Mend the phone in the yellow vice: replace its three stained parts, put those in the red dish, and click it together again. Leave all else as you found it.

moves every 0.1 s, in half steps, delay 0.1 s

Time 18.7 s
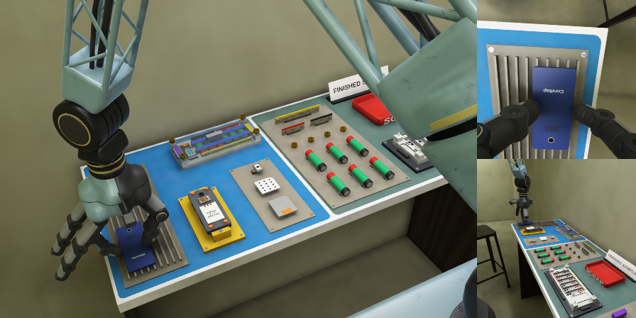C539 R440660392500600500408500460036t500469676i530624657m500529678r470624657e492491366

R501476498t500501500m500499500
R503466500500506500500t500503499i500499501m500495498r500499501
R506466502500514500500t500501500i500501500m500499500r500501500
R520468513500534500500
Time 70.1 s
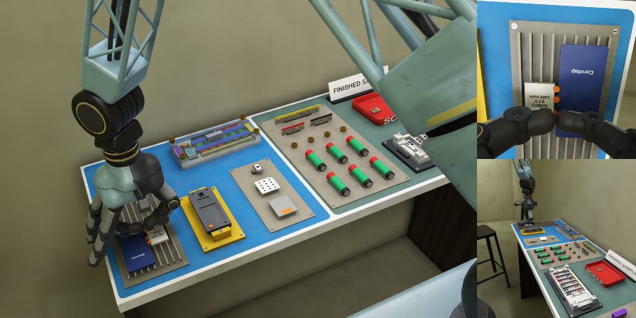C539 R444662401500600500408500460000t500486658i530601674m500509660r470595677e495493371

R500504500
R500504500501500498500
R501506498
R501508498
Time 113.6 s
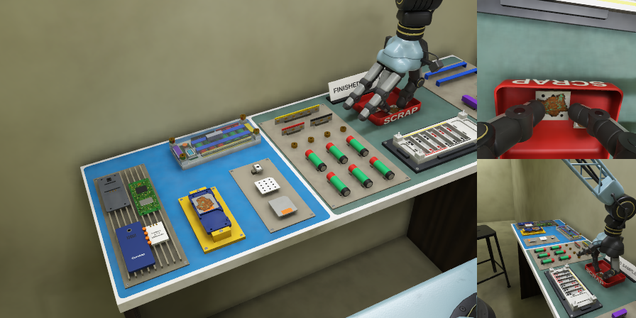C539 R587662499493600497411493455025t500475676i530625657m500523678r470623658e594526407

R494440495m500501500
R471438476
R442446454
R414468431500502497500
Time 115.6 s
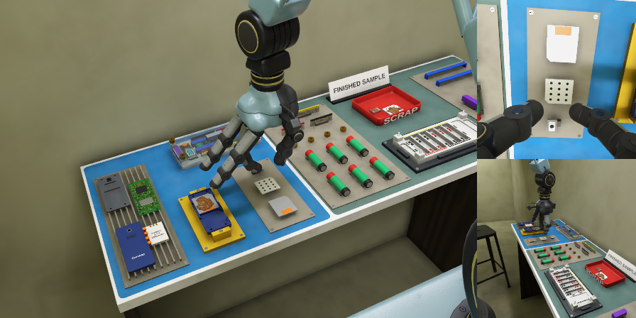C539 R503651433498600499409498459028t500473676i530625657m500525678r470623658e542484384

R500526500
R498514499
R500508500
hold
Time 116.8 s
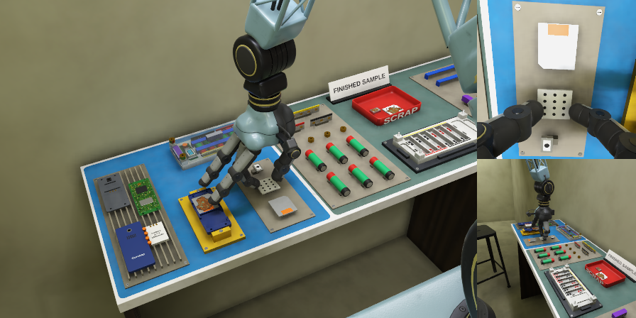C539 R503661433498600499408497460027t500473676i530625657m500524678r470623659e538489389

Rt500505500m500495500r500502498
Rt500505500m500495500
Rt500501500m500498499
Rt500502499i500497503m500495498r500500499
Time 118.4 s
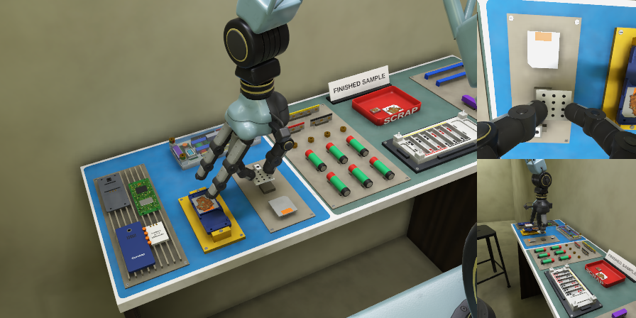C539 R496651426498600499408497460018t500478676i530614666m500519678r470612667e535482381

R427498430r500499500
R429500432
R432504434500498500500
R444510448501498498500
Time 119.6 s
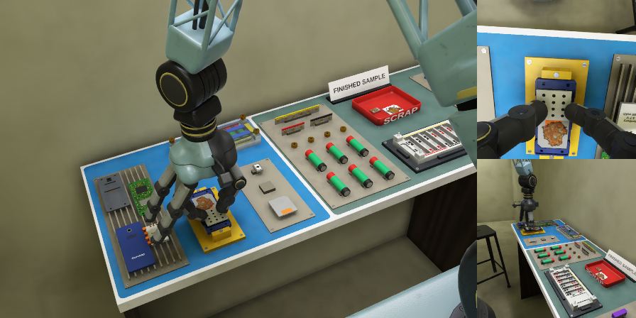C539 R476656407500600500409500460018t500478676i530614666m500519678r470611667e515482373

hold
R497502500
R497502500500502500500
R497504500
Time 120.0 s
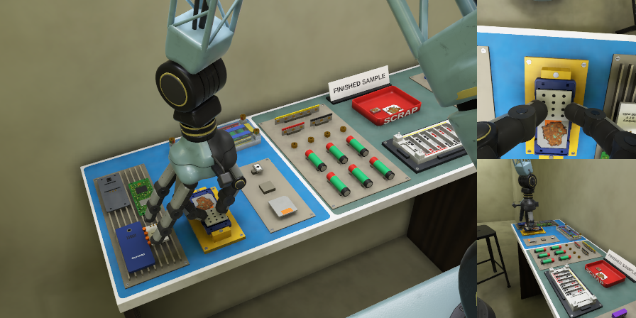C539 R476656407500600500409500460018t500478676i530614666m500519678r470611667e515482373

R500506500
R500510500
R500512500
R500508500
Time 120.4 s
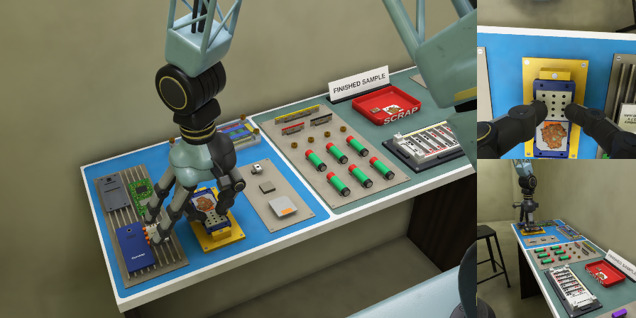C539 R476657407500600500408500460018t500478676i530614666m500519678r470611667e514483374

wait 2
Ri500503497m500496499
Rt500501499i500505496m500498499r500503498
R500500500t500498500i500509492m500502500r500510493
Rt500496500i500510492m500505500r500512491
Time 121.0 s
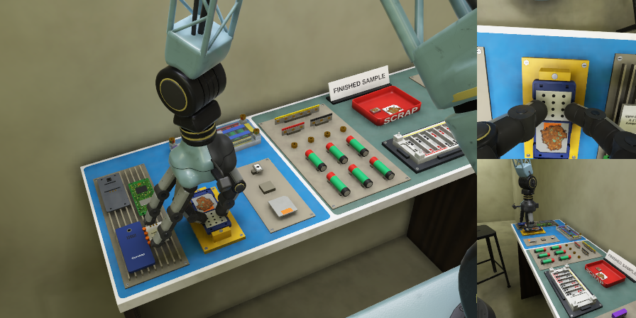C539 R476658407500600500408500460019t500477676i530615666m500519678r470612666e513484374

Rt500495500i500509492m500506500r500510492
Ri500508493
Rt500497500i500505496
Rt500499500
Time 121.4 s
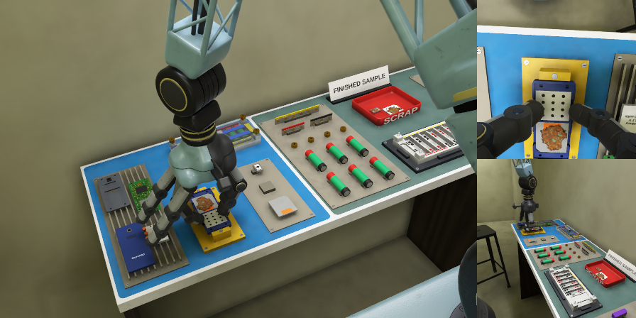C539 R476658407500600500408500460028t500473675i530623659m500525678r470624658e513484374

Ri500501499
hold
Rt500501500
hold
R500490500
R500480500
R499470504
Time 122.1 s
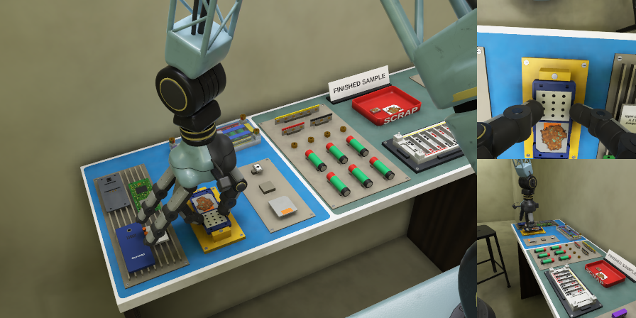C539 R475657407500600500408500460029t500473676i530625657m500525678r470624657e514484374

R496468512
R487476530
R480488547
R480502547
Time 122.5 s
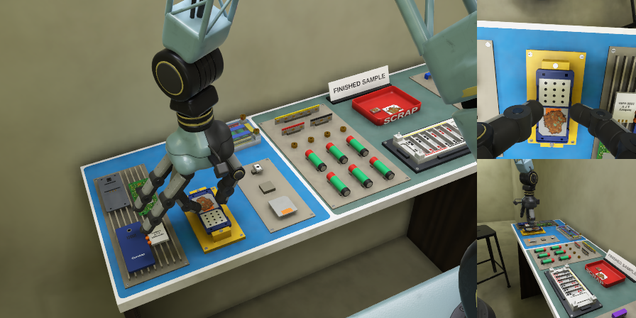C539 R474651410500600500408500460029t500473675i530625657m500525678r470624657e517481373

R486512535
R493516520502500501500
R497514508
R499510502
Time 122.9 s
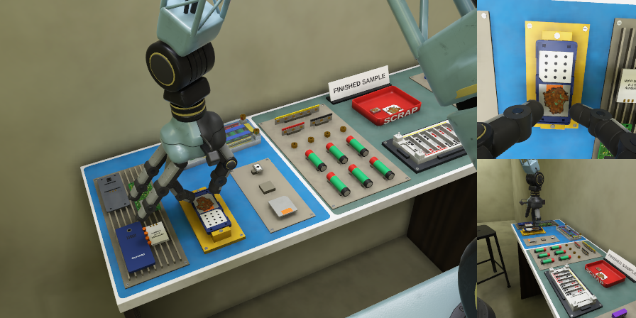C539 R471653417500600500408500460029t500473675i530625657m500525678r470624657e516485377

R500506500
hold
hold
hold
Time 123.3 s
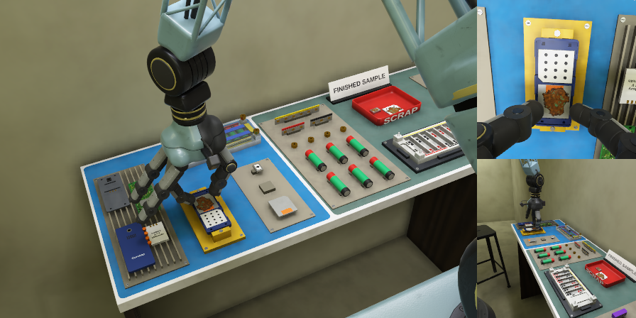C539 R471655418500600500408500460029t500473675i530625657m500525678r470624657e515486378

R500506500
R500512500
R500514500
R500512500500498500500t500501500m500499500
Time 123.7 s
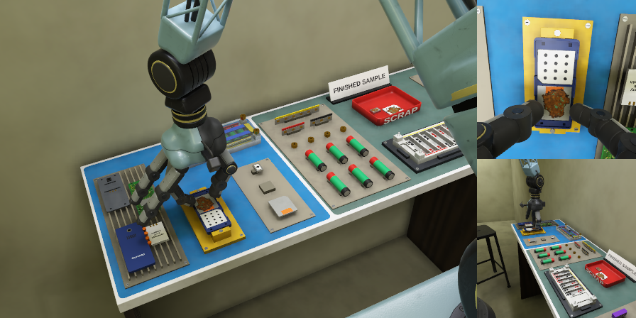C539 R471656418500600500408500460029t500473675i530625657m500525678r470624657e515487378

R500508500t500504500m500496500
R500506500
Rt500504500m500496500
Rt500504500m500496500
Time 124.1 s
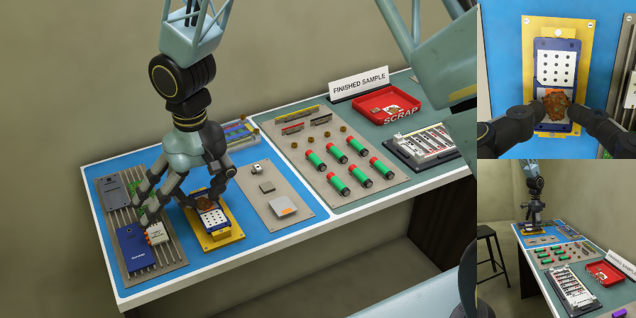C539 R471658418500600500409500459022t500476675i530625657m500522678r470624657e514488379

Rt500504500m500496500
Rt500501500m500499500
Rt500502499i500498502m500496498r500499501
Rt500504499i500494505m500493498r500493506
Ri500493506
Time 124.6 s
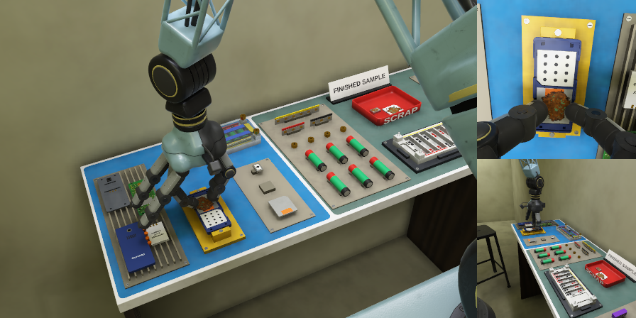C539 R471658418500600500409500459018t500478676i530624658m500520678r470624658e514488379

R500498500i500492506r500492506
R500496500i500492506r500492506
R500492500i500492506r500492506
R501488498i500492505r500492505
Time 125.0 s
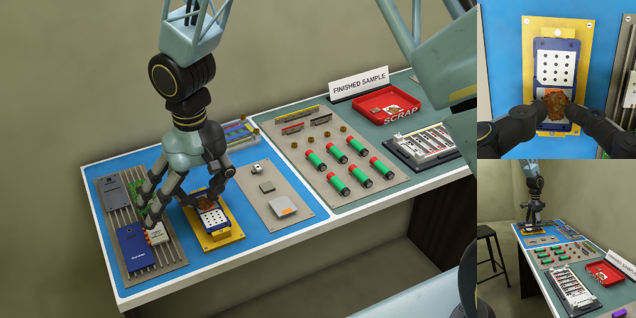C539 R471657418500600500409500459018t500478676i530613667m500519678r470612667e514487379

Ri500493505r500492505
Ri500495503r500493504
Ri500495503r500493504
Ri500498501
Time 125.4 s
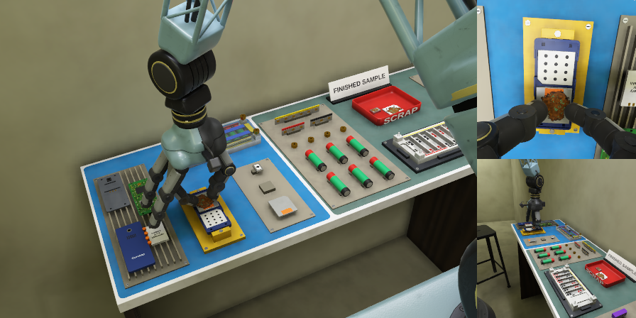C539 R471656418500600500409500459018t500478676i530606671m500519678r470604672e515487378

R500498500i500498501
R500494500
R500490500
R500482500i500498501
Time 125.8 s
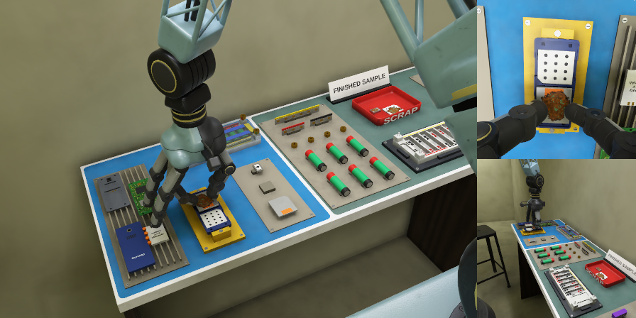C539 R471655418500600500409500459018t500478676i530603672m500519678r470601674e515486378

R502476501
R510466510
R524460521
R552470541i500498501
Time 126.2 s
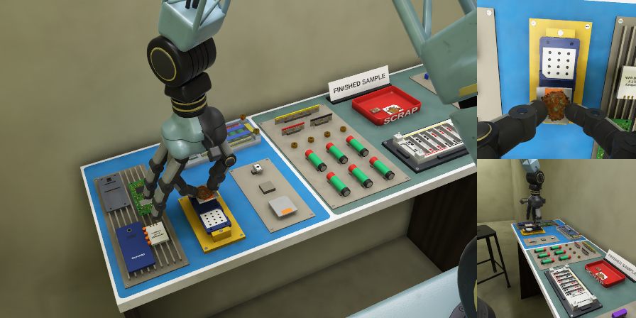C539 R472650419500600501409500459018t500478676i530602673m500519678r470601674e518483376

R574486561499500502500
R592498577
R600500583499500502500
R602500584499498502500e572516534
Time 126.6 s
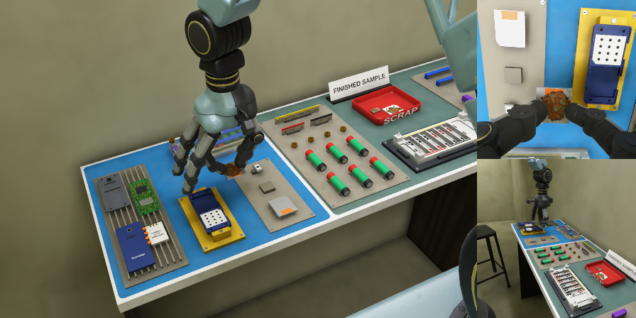C539 R488647432499600500409499459018t500478676i530600674m500519678r470601674e530482380

R602500584
R602502584
R602500584499500502500
R602500584
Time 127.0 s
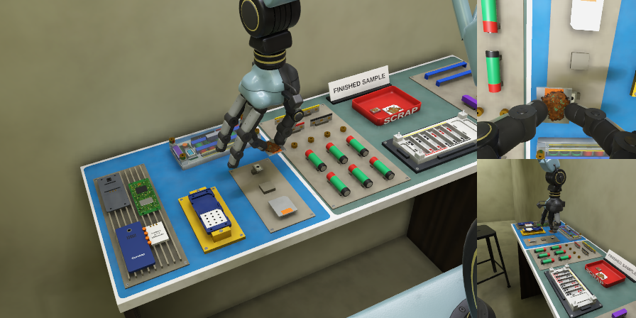C539 R512647452498600499409497458018t500478676i530600674m500519678r470601674e549488389

R602500584
R600500583502498501500
R600500583
R602500584
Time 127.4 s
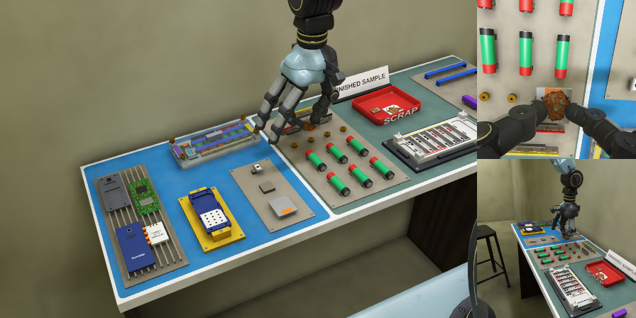C539 R531647467497600498410496457018t500478676i530600674m500519678r470601674e560492393

R602502584499498502500
R600502583
R602500584
R599500584502500501500
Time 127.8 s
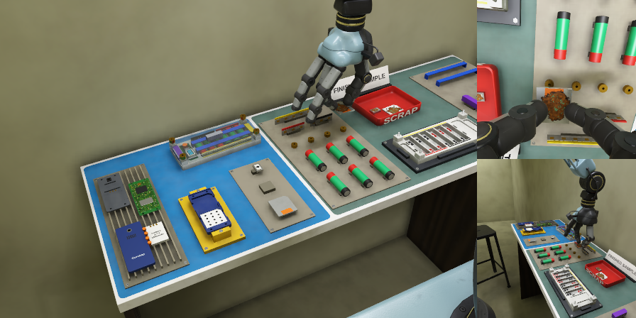C539 R552647484495600497410494457018t500478676i530600674m500519678r470601674e574502399

R600500583
R599502581502498501500
R592504577500498500500
R573516560
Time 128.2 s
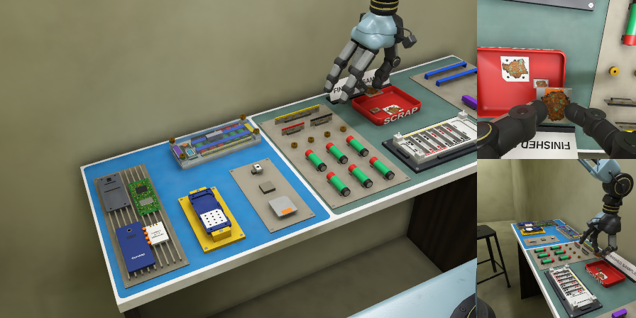C539 R573647502494600497411493456018t500478676i530600674m500519678r470601674e584515405

R547530540500500500500
R523532520
R507528508
R500516500
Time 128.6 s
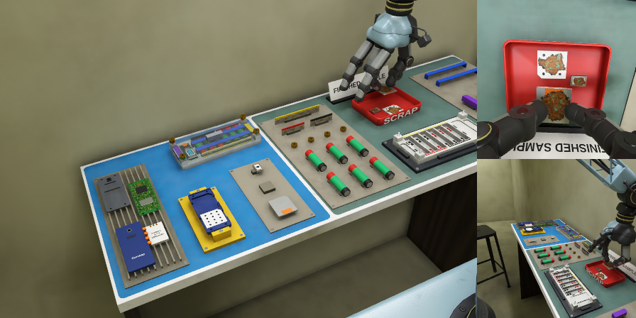C539 R582653509493600496411492456018t500478676i530600674m500519678r470600674e589528410

R498508499
hold
hold
hold
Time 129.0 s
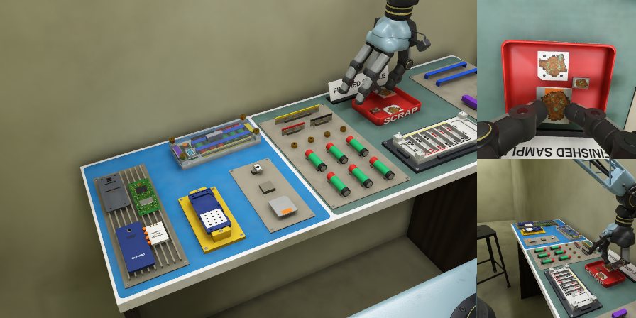C539 R582655509494600496411493456018t500478676i530600674m500519678r470600674e589529410

R498508503
R496518505502498501500
R496528502
R497528500
R500522500
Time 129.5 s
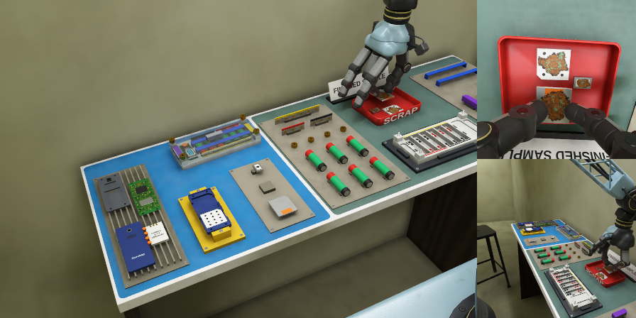C539 R581658510493600497411493455018t500478676i530600674m500519678r470600674e589532411

R500516500
R500512500
R500510500
hold
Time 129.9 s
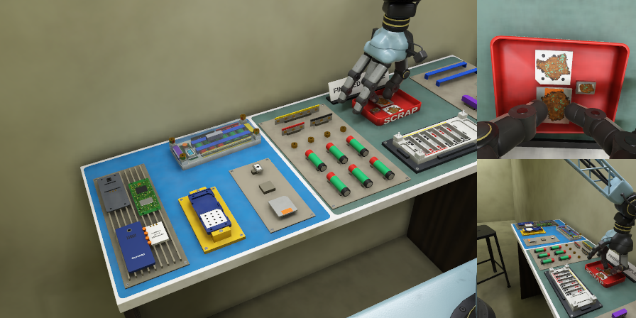C539 R581662510493600497411493455018t500478676i530600674m500519678r470600674e589534412

R500502500
hold
hold
Rt500504498
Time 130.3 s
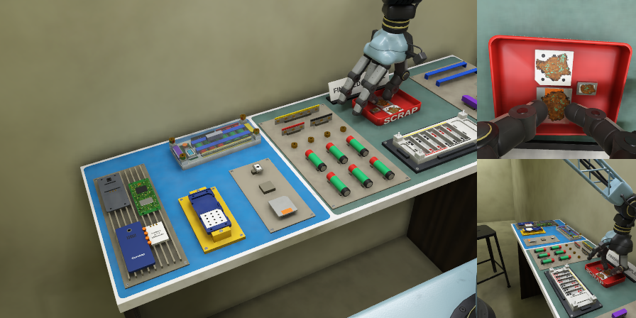C539 R581663510493600497411493455018t500478676i530600674m500519678r470600674e588535412

Rt500502499i500506496m500496498r500506497
R500500500t500499499i500516490m500500499r500516490
Rt500497500i500520486m500503500r500520486
Ri500516489m500504500r500518487
R500498500i500511492
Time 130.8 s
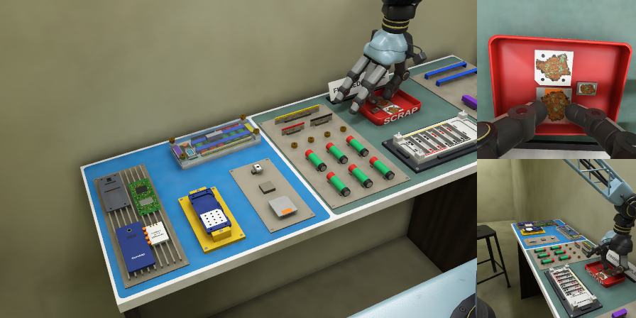C539 R581663510493600497411493455020t500477675i530614665m500520678r470614665e588535412

Rm500501500
hold
hold
R500488500
R500474500t500498500m500502500
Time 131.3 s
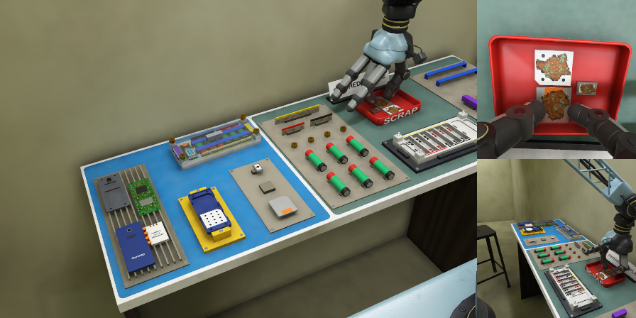C539 R581662510493600497411493455024t500475676i530624658m500523678r470624657e588535412

R498454499
R496444492t500498500
R477438470
R458446443
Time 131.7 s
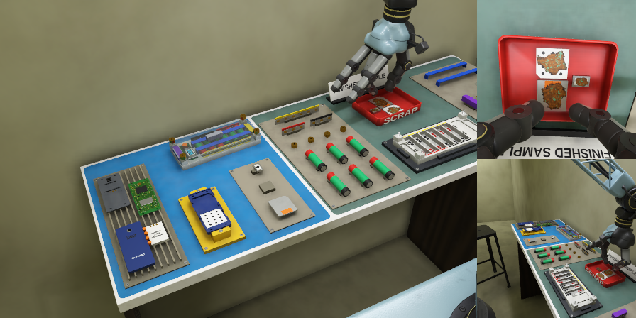C539 R581654510493600497411493455027t500474676i530624658m500524678r470624657e588529410

R437466418501502498500
R426488402
R421500396498502499500
R421500396
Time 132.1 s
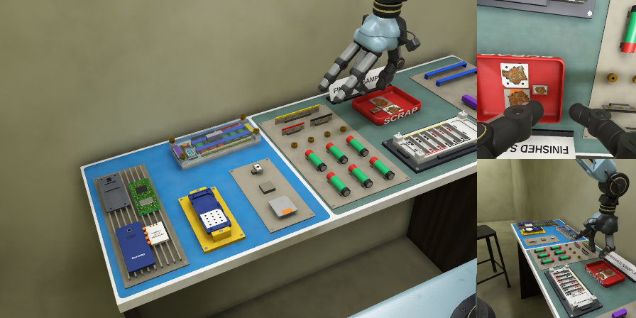C539 R569647494494600499411494456028t500473676i530624658m500525678r470624657e584510402

R421500396498502499500
R421498396
R421498396
R421500396498502499500
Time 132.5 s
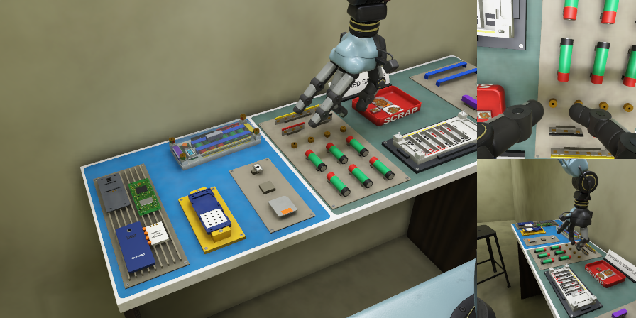C539 R552647472496600499410495457028t500473676i530624658m500525678r470624657e576496394

R419500397
R419500397
R422500397500500500500
R422500397500502500500
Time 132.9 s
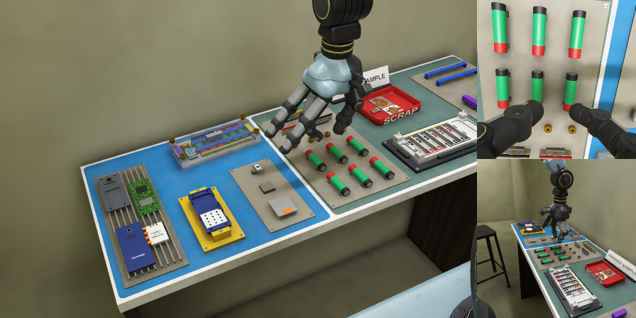C539 R536647451496600499409496458028t500473676i530624658m500525678r470624657e565485386

R421500396
R419502397498502499500
R426512405e428480473
R435524416
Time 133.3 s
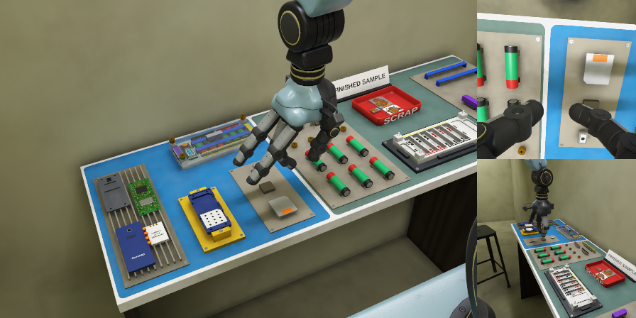C539 R519647429497600500409497459028t500473676i530624658m500525678r470624657e552478379

R458536446498500499500
R482542474498502499500
R495536494
R498524499
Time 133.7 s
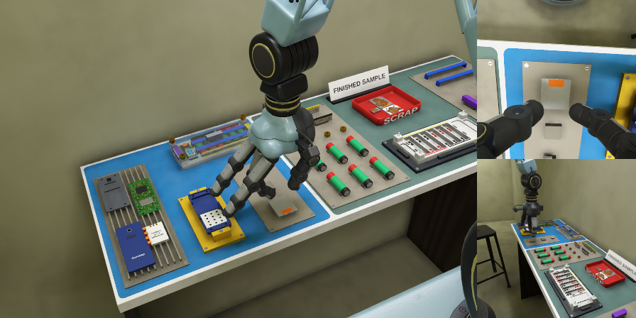C539 R510654417498600499408498460028t500473676i530624658m500525678r470624657e539479378

R500512500
R500508500
hold
hold
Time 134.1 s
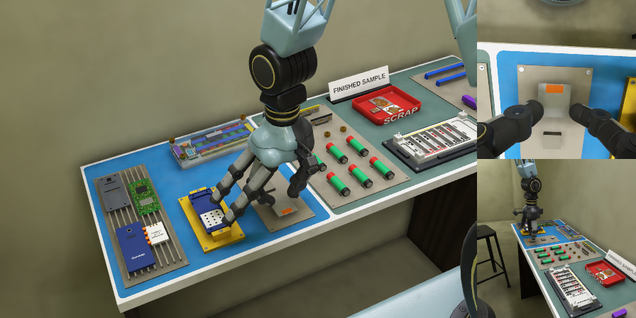C539 R510658416498600499408498460028t500473676i530624658m500525678r470624657e538481381

hold
R502504501
R502510501502500501500
R501514498
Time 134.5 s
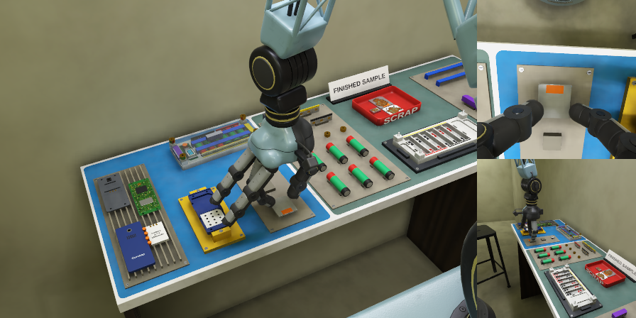C539 R510658417498600499408498460028t500473676i530624658m500525678r470624657e538482381

R501512498t500501500m500499500
R500508500t500505500m500496500
hold
R500502500t500504500m500496500
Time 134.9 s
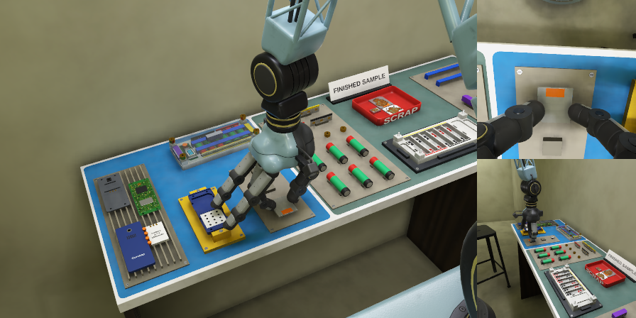C539 R510661417497600499408497460024t500476676i530624658m500523678r470624657e537483383

Rt500504500m500496500
Rt500504500m500496500
Rt500501500m500497499r500499501
Rt500501499i500497502m500496498r500494505
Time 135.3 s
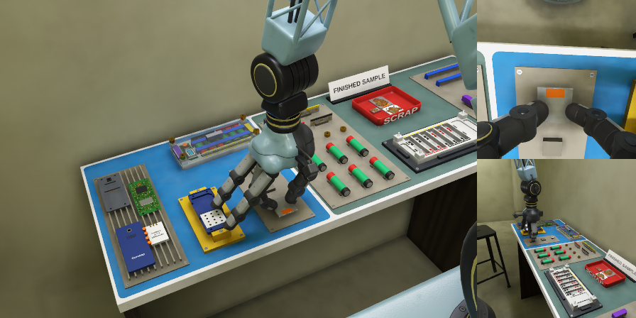C539 R510661416498600500408498460018t500479676i530624658m500520678r470624657e537483383

Ri500496504r500493506
R500500500i500496503r500492506
R500496500i500498501r500493505
R500490500i500498501r500494504
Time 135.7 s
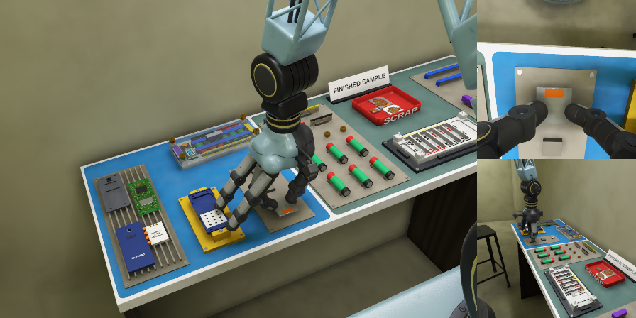C539 R510661416498600500408498460018t500478676i530618663m500519678r470616664e537483383

R500482500i500495504r500496503
R498476499i500494504r500497502
R493464500
R480456500
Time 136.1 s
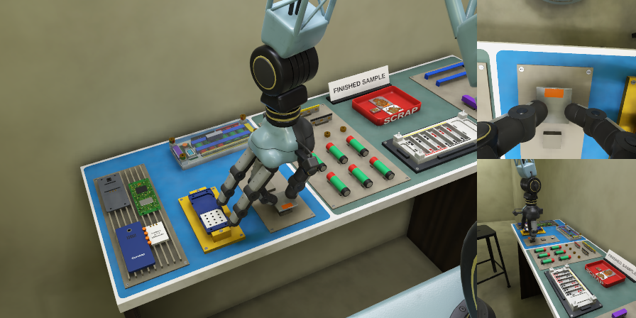C539 R510657416498600500408498460018t500478676i530612667m500519678r470611667e538481381

R446462502
R413480503
R396494505500500497500
R396498502
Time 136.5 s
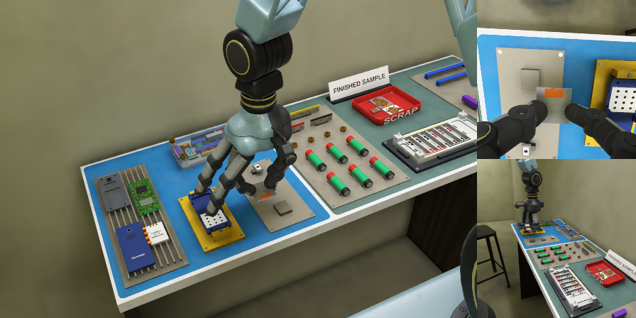C539 R497650417498600500408498460018t500478676i530611667m500519678r470611667e535478376

R397500501
R402504501
R422512504
R448518503501500498500
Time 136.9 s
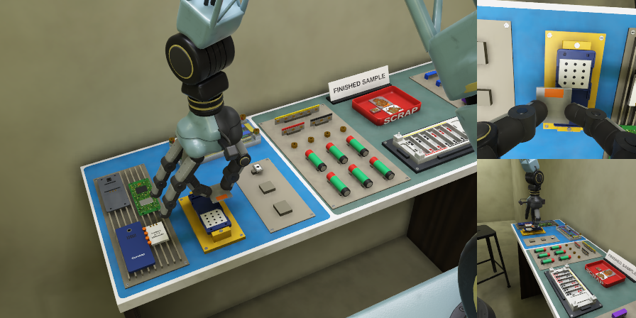C539 R476651417499600499408499460018t500478676i530611667m500519678r470611667e521482376

R473520502
R490518500
R500512500
R502506501
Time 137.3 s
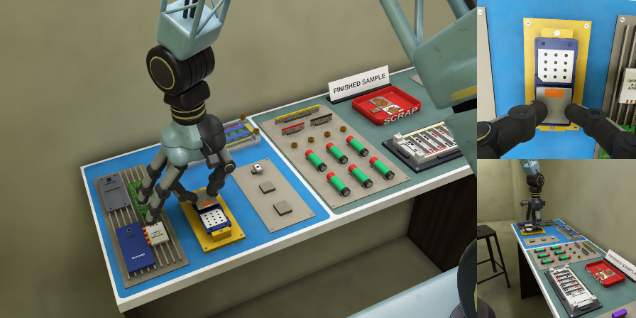C539 R471655418500600500408500460018t500478676i530611667m500519678r470611667e515486377

hold
hold
hold
R501500498
R500502497
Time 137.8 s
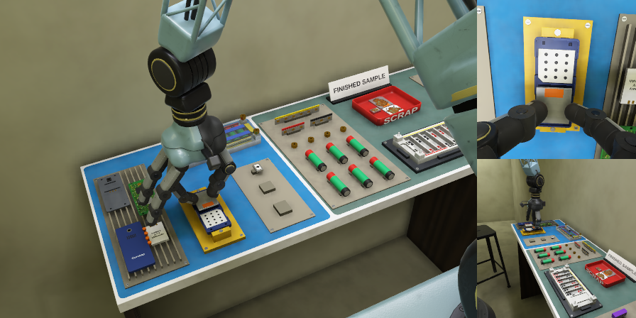C539 R471655418500600500408500460018t500478676i530611667m500519678r470611667e515486378

R498506499
R500508500
R500510500
R501512498
